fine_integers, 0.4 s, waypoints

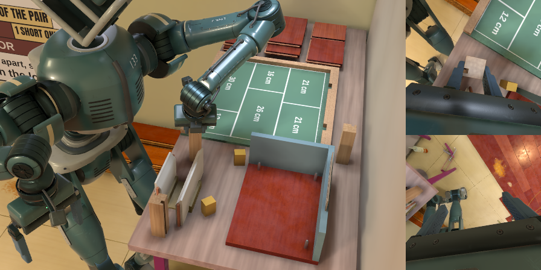R 342 -370 240, 0 0 -100, 0 -100 0, 110. L 233 168 116, -33 35 -88, 73 69 0, 35. Base. Camera 958 -643 1012, -50 58 -65, 76 65 0
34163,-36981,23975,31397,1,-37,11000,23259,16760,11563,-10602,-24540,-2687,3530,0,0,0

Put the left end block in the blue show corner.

34185,-36964,23970,31396,2,-38,11000,23271,16766,13561,-10361,-24652,-2731,0,-4,-6,0
